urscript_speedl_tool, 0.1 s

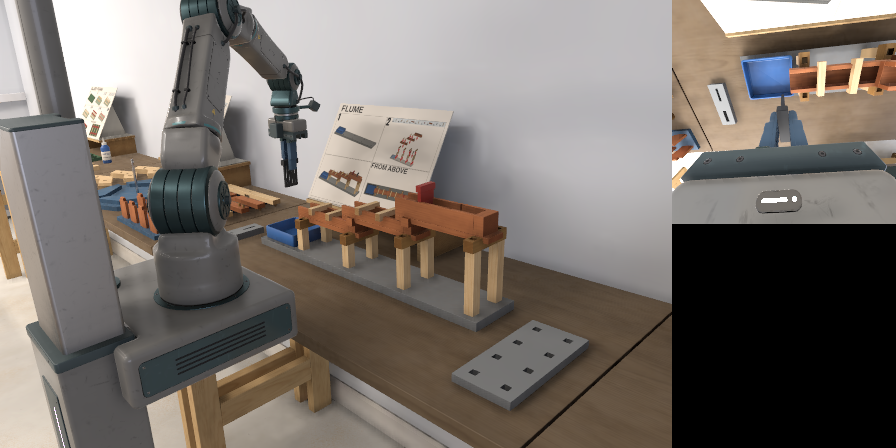R -139 306 1432, -1 100 1, 65 1 -76, 13. Base. Camera 548, -2 32 95, 100 5 0

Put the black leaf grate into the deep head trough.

speedl(in_tool([0.008, 0.269, -0.079, 0.00, 0.00, 0.00]), a=5)
rq_move(241)
set_base([0.000, 0.000, 0.00])
